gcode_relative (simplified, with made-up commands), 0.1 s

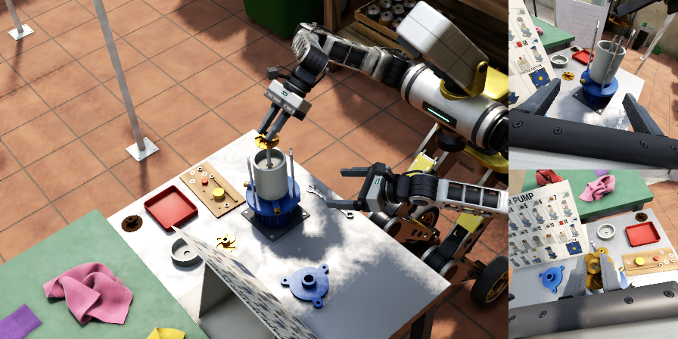R 589 -152 315, 77 0 -64, 0 -100 0, 21. L 533 47 229, 44 -84 -31, -89 -46 0, 96. Base. Camera 1283 850 1438, -38 -59 -71, -78 62 -10

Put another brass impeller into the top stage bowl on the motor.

T1 G91 G1 X0.1 Y0.0 Z-4.3 A0.0 B0.0 C0.5 S0.0
